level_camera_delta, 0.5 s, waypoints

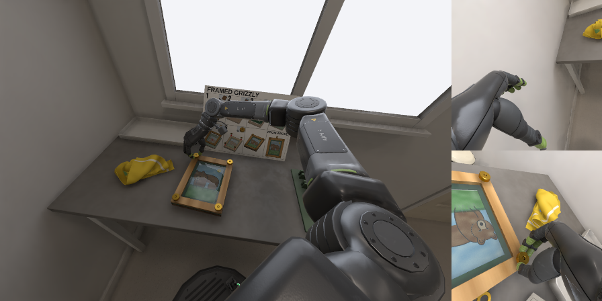R -103 491 460, 1 100 0, -91 1 -42, 16, tips 16 31 124, 24 63 126, 7 62 126, -10 43 56, -22 42 51. L -481 193 -115, 0 100 0, 59 0 -81, 96, tips 15 12 123, 21 -106 124, 4 -106 125, -13 -107 122, -28 -104 102. Base. Head -36 41. Camera 541, 4 71 71, 100 -6 0

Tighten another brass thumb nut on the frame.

R500499500500543501485t499509497i499493498m499494497r499500500l500500500 L500500500500500500500 B500500500
